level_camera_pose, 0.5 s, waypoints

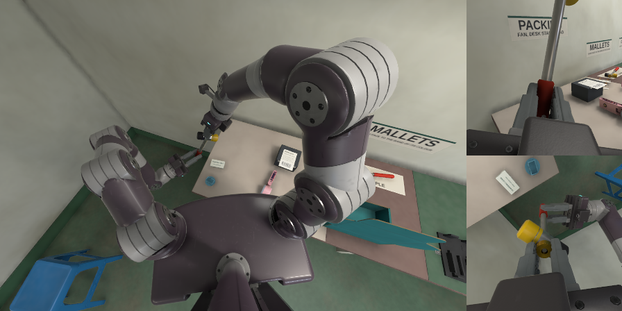R -86 500 360, -38 92 5, -57 -19 -80, 20. L -164 673 366, 83 -14 54, 55 28 -78, 20. Base. Camera 905, 0 88 47, 100 0 0
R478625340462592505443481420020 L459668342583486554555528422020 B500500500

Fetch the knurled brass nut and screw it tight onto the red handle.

R478625340462592505419469449000 L459668342581486556558529424000
